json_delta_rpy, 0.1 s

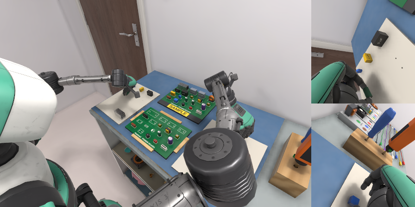R 670 -268 60, 0 0 -100, 0 -100 0, 21, tips 15 21 124, 15 71 125, 7 44 74, -10 40 66, -21 39 59. L 578 292 58, -9 53 -84, -98 -18 -1, 9, tips 15 -29 125, 15 -63 126, 6 -44 73, -10 -40 64, -22 -40 58. Base. Camera 221 -344 551, 50 58 -64, 69 -71 -10

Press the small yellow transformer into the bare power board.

{"left": {"position": {"x": 1.1, "y": 5.6, "z": -0.2}, "rotation": {"roll": -5.0, "pitch": -1.9, "yaw": 5.6}, "grip": 0.00}}
